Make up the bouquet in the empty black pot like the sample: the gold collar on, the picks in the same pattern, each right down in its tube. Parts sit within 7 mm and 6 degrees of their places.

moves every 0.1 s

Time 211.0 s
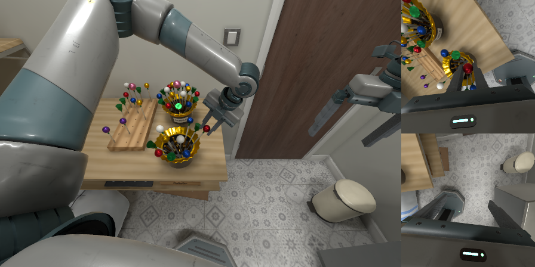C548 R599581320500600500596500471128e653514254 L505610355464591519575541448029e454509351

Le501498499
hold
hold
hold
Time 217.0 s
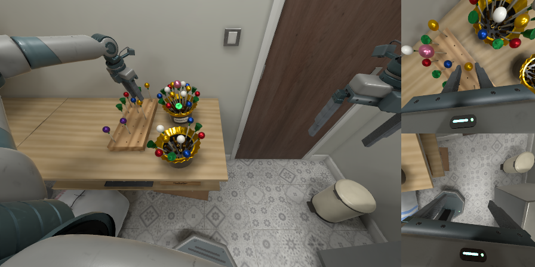C548 R600581320500600500596500471128e654514254 L419613416511598518585500448043e371534330

L500527499
L500516499
hold
hold
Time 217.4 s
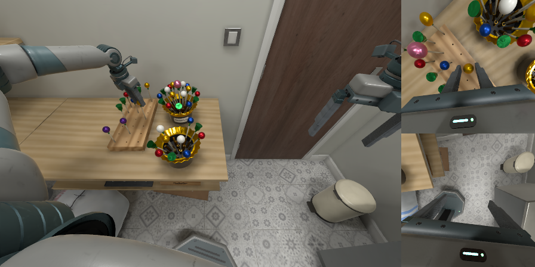C548 R600581320500600500596500471128e654514253 L419622416511598518585500448043e372537331

L501499498500500500497
L501499499500500500496
hold
L500499499500500500497
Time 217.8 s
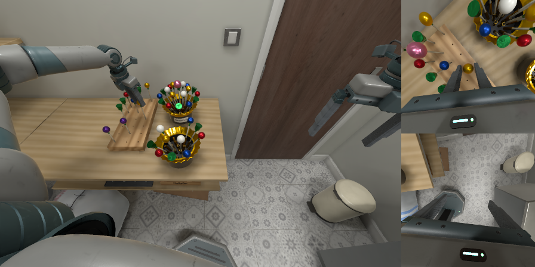C548 R600581320500600500596500471128e654514254 L419622416511598518585500448039e372537331

hold
L500498498500500500497
hold
L501498499501500500497
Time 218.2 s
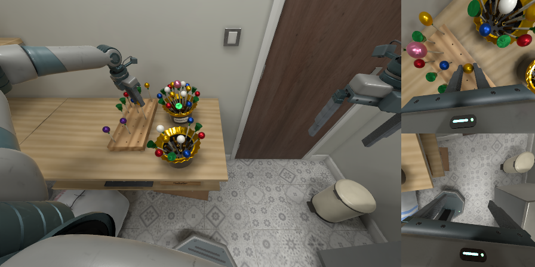C548 R600581320500600500596500471128e654514254 L419622416511598517585500448033e372537331

hold
hold
L500499499500500500497
hold
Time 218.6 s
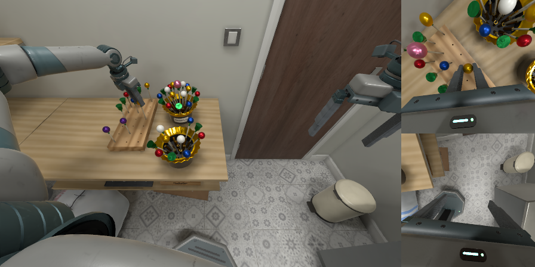C548 R600581320500600500596500471128e654514254 L419621416511598518585500448029e372537331

hold
L500483498e503492502
L501466498e502485499
L504447497500501500500e503479499
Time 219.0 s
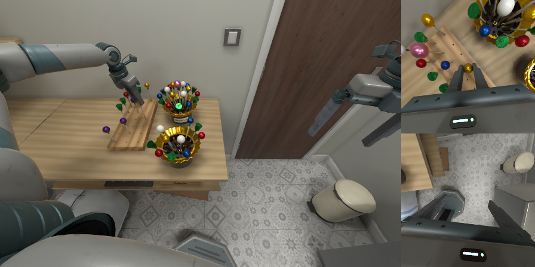C548 R600581320500600500596500471128e654514253 L419618416511598518585500448029e372535330

L509440493500501501500e503477497
L522444483500502502500e504477498
L535454471500503503500e505479499
L546467462499505505500e509479502
